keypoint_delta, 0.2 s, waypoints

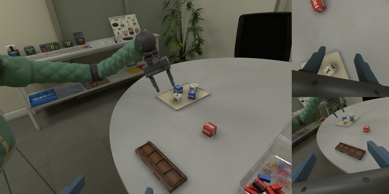R -74 267 160, 22 28 93, 97 -1 -23, 110. L 61 359 685, 36 92 -14, -93 37 5, 62. Base. Camera 535, -4 51 86, 100 7 0

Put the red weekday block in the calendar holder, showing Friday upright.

R500500499500500501500500501 L573511473457500514460525482 B500500500
